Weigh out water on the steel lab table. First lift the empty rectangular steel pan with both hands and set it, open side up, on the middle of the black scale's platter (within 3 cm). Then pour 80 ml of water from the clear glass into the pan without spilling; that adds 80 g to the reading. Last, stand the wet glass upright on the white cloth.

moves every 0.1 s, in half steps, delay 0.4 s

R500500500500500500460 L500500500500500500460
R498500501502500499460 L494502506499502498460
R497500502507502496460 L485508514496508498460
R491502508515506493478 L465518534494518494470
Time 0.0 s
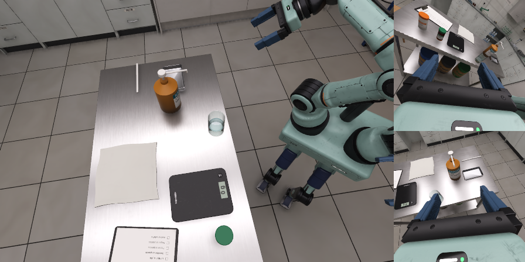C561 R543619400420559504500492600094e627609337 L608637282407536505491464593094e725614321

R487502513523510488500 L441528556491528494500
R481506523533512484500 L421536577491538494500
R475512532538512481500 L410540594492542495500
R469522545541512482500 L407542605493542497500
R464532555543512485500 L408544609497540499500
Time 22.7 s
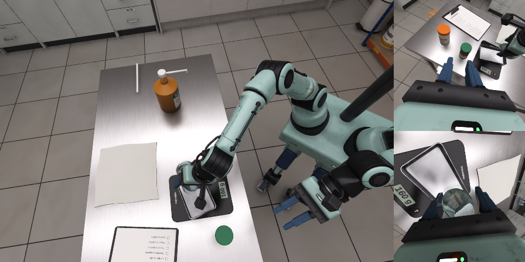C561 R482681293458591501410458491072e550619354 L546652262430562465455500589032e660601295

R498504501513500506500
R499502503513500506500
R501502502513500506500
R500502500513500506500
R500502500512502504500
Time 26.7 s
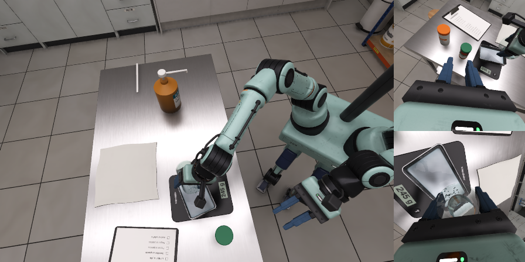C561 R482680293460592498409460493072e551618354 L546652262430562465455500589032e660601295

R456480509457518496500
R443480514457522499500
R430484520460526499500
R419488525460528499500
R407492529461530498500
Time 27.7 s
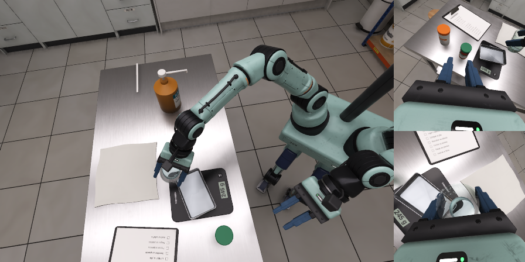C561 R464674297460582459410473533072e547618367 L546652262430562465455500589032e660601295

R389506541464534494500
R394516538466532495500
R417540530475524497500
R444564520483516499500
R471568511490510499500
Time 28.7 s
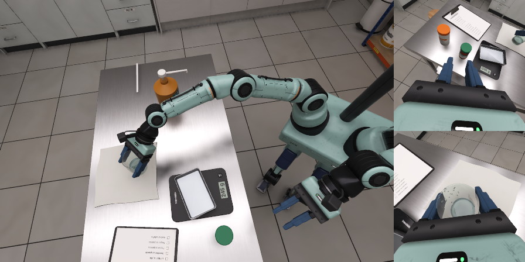C561 R428685310446565446429500570072e530643368 L546652262430562465455500589032e660601295

R500504500
hold
hold
hold
R505494504
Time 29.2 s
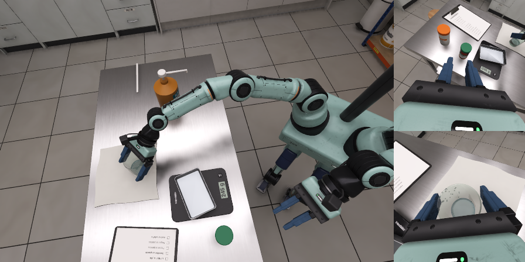C561 R428689310446564446429500570094e529644369 L546652262430562465455500589032e660601295

R510484508
R518466517
R526450526
R530432533
R534418535e535436537
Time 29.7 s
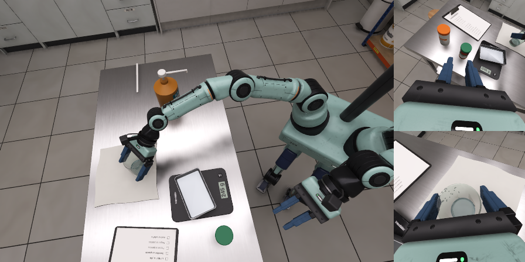C561 R428688310446565446429500570094e529644369 L546652262430562465455500589032e660601295

R533410534
R530412529
R523430521
R516450514
R508474509
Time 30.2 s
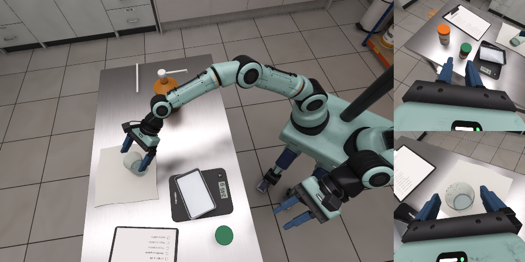C561 R433676316446564446429500570094e534633374 L546652262430562465455500589032e660601295

hold
hold
hold
hold
hold
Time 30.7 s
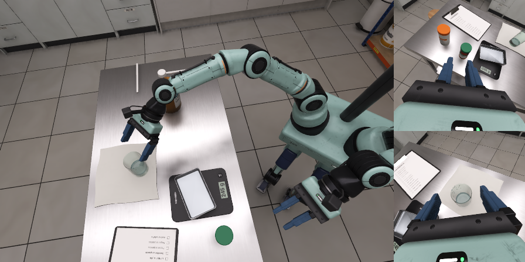C561 R437664320446564446429500570094e539626377 L546652262430562465455500589032e660601295

hold
hold
hold
hold
hold
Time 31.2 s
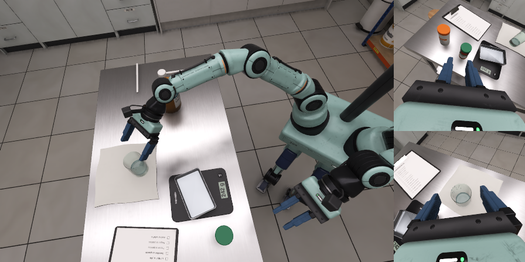C561 R437664320446564446429500570094e539625377 L546652262430562465455500589032e660601295

hold
hold
hold
hold
hold
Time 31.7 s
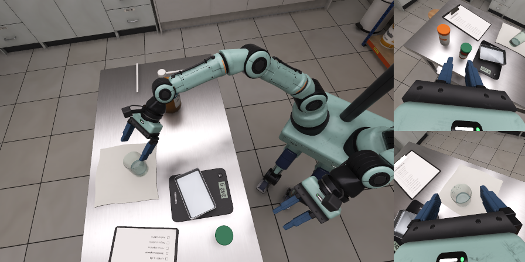C561 R437664320446564446429500570094e539625377 L546652262430562465455500589032e660601295

hold
hold
hold
hold
hold
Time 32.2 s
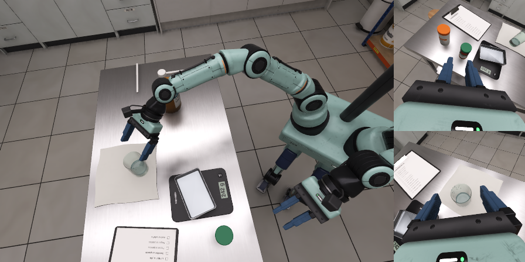C561 R437664320446564446429500570094e539625377 L546652262430562465455500589032e660601295

done
